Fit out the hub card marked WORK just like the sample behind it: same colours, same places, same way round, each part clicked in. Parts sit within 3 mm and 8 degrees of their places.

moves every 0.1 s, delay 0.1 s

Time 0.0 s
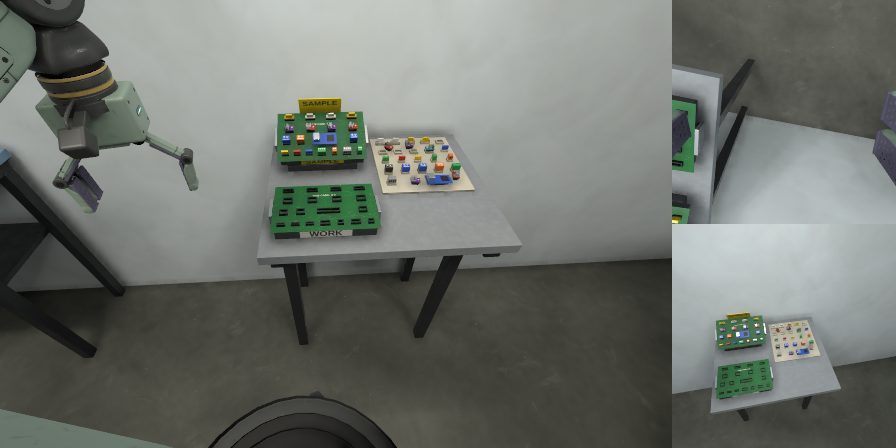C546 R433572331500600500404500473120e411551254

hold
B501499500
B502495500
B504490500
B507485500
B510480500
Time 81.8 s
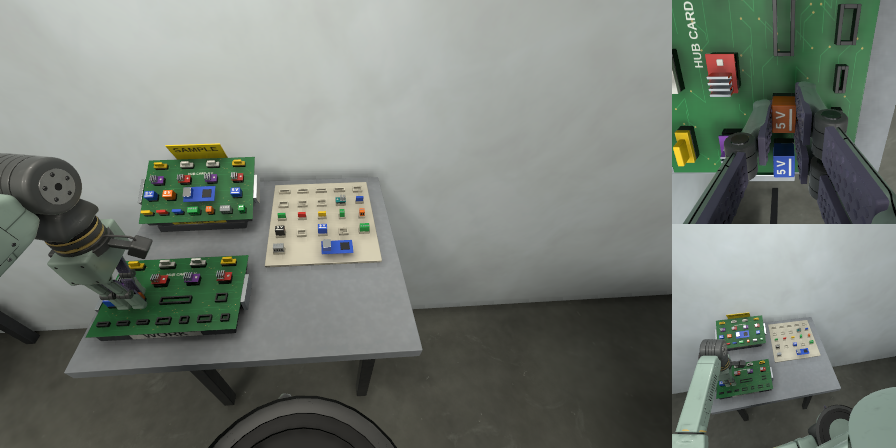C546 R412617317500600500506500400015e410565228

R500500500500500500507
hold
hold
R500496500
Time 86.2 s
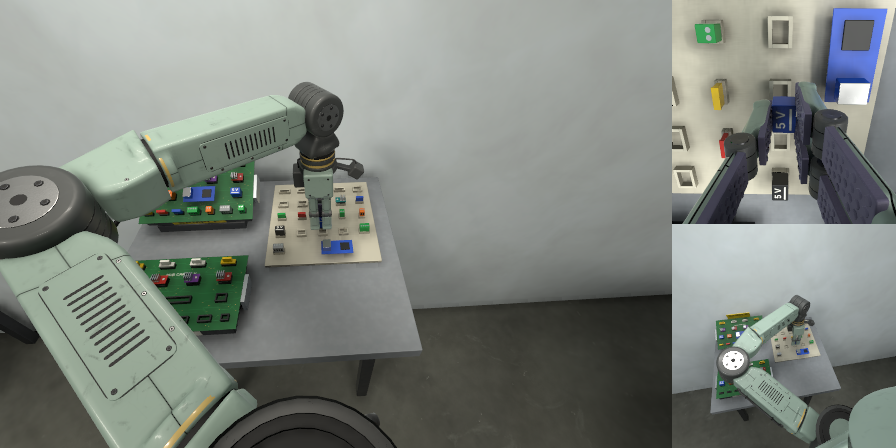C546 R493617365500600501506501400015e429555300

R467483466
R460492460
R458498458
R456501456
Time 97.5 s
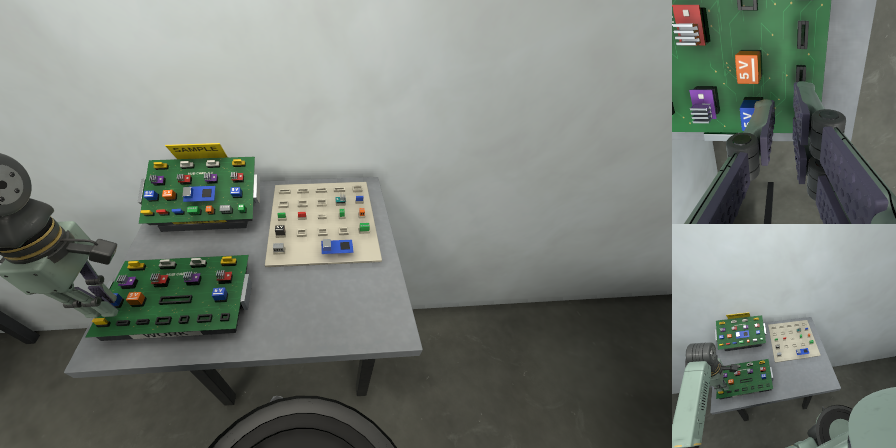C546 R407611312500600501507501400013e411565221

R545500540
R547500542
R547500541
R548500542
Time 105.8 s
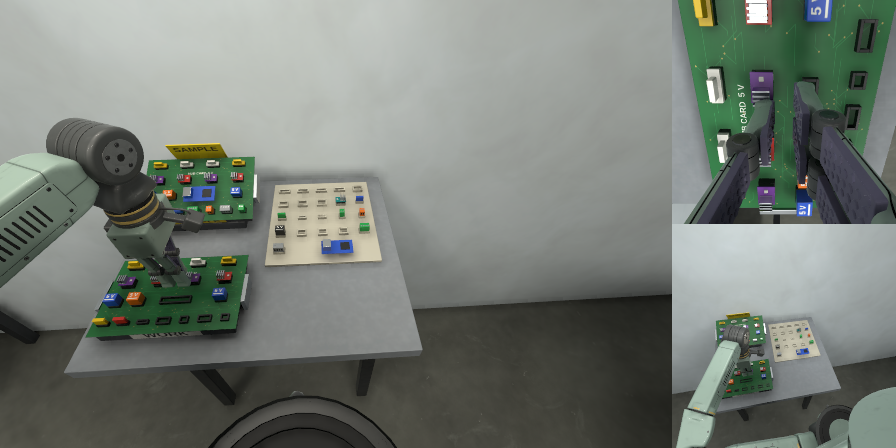C546 R434611327500600500507500400013e409560241

R550500540
R552500541
R551500541
R550500540
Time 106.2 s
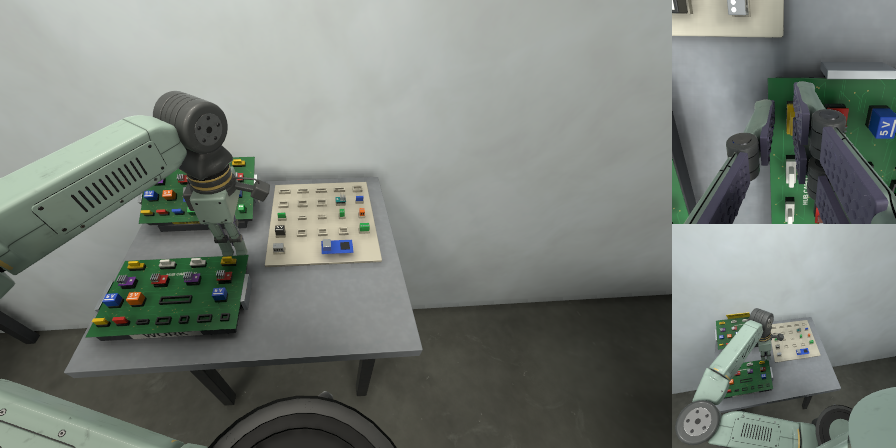C546 R456611344500600499507499400013e412556266

R551500540
R550500540
R550500540
R549500540
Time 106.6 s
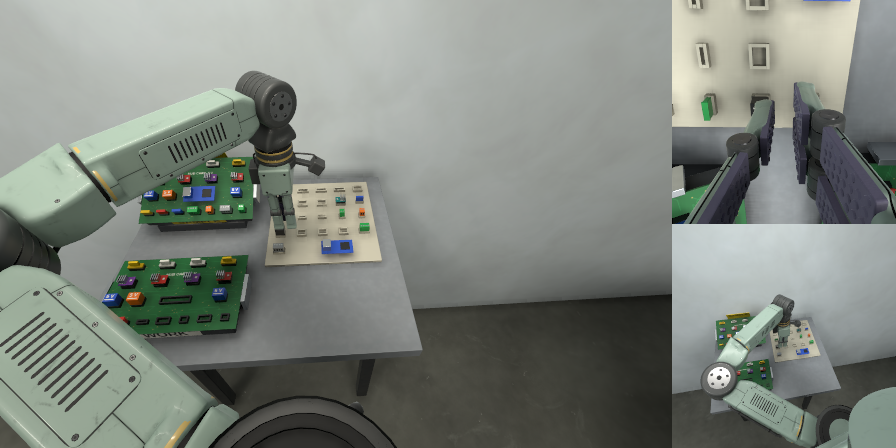C546 R477611362500600499507499400013e423554290

R550500541
R550501540
R549503539
R544508536
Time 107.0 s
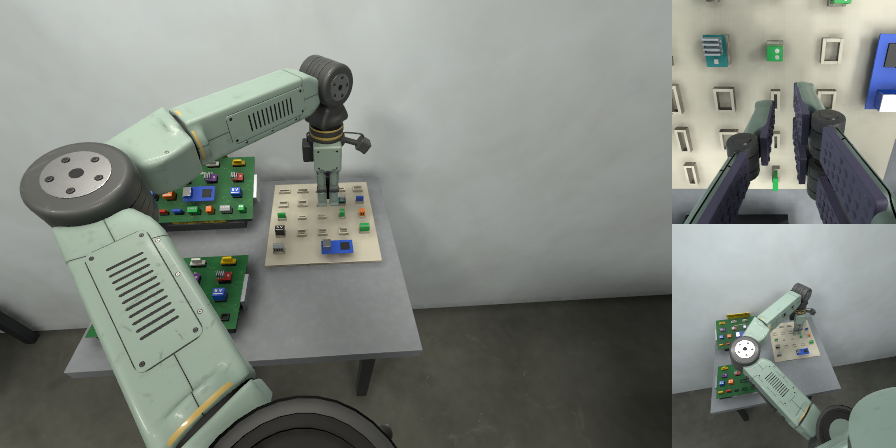C546 R499611379500600499507499400013e440555311

R535514529
R523516520502501500500
R512513511
R503507504
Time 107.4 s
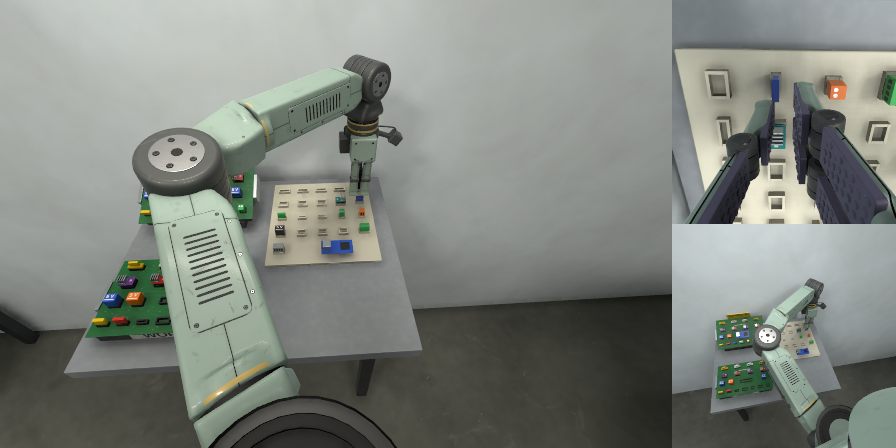C546 R514615391500600499507499400013e457558323

R500503502
R500501501500500499500
hold
R499500500
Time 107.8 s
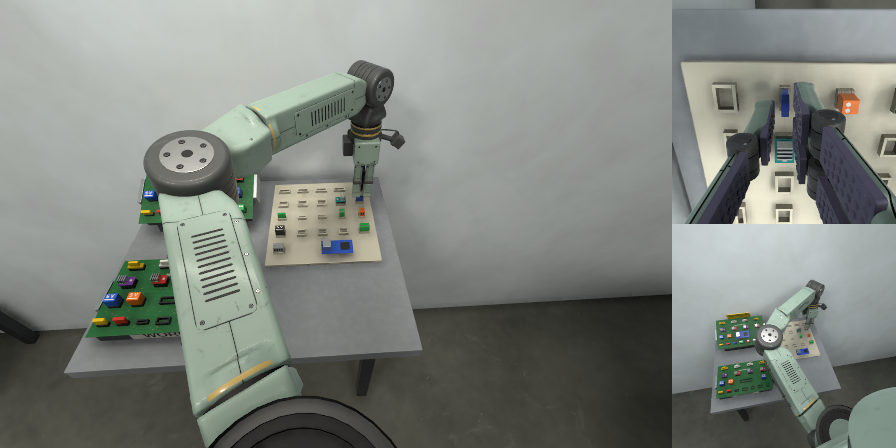C546 R516618393500600500506500400013e457559324

hold
R500501500
R500508500
R499515500
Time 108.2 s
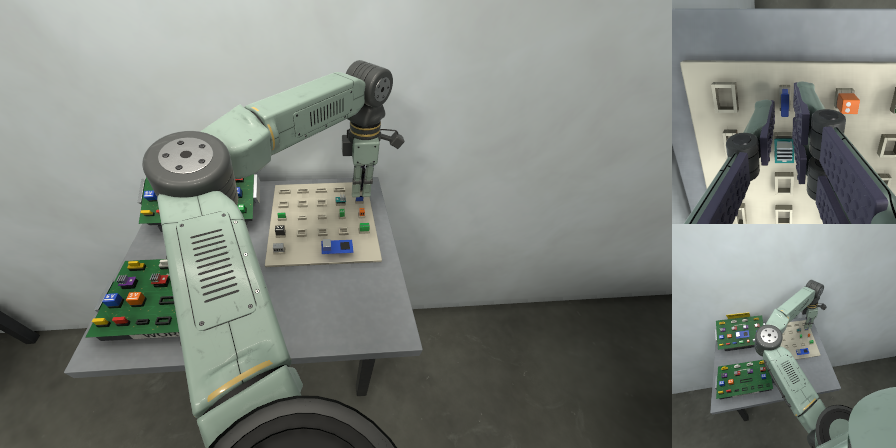C546 R516618393500600500506500400013e457559324

R499514500
R500508499500500500487
R500503499
R500501500
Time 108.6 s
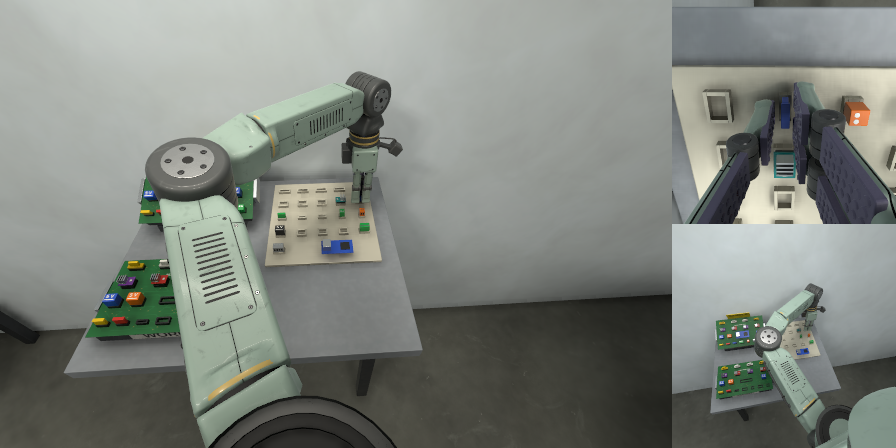C546 R516623393500600500506500400013e457562324

hold
hold
hold
hold
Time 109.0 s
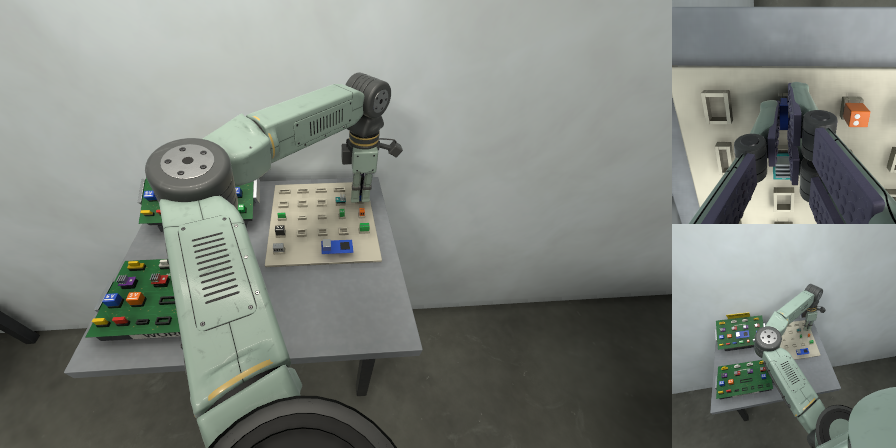C546 R516623393500600500506500400005e456562324

hold
R500499500
R500494500
R499486499
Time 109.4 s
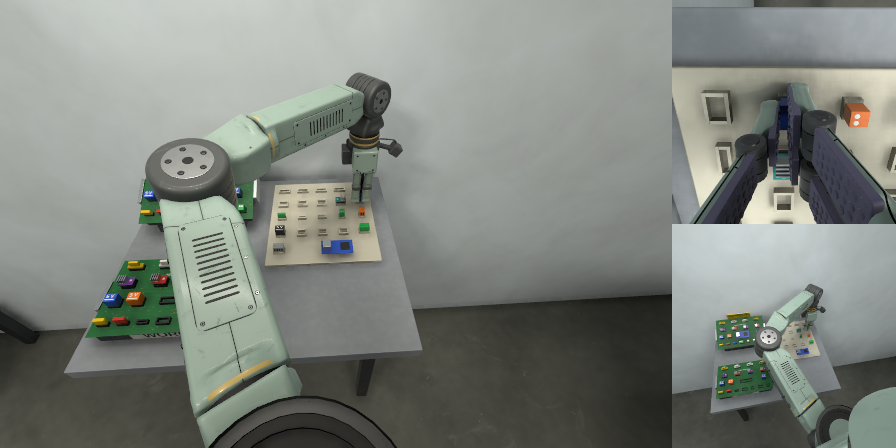C546 R516623393500600500506500400005e456562324

R494474495
R487467489
R475472479
R464483470
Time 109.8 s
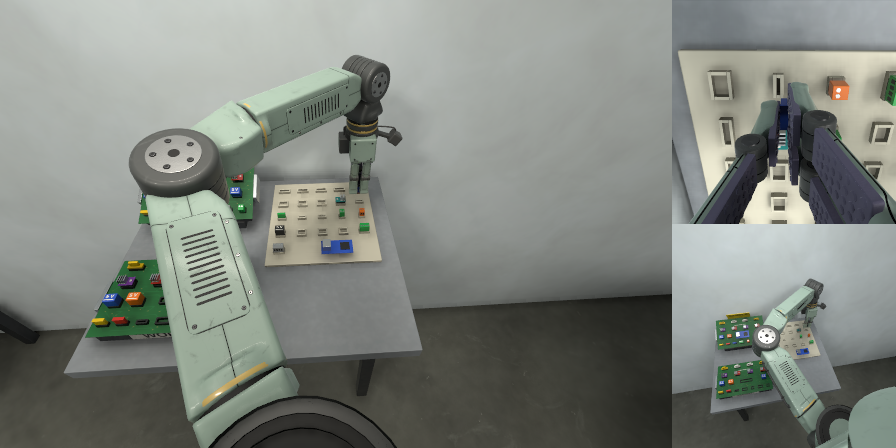C546 R514615391500600500506500400005e454557321

R457492464e456497467
R454498461
R454501460
R453501460
